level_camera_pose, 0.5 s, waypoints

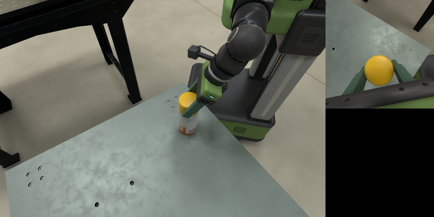R 53 488 358, -41 91 8, 17 -1 99, 64. Camera 639, -5 82 58, 100 6 0
R513622340459591508517499599064

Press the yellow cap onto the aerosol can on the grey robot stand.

R513622340459591507516499599092
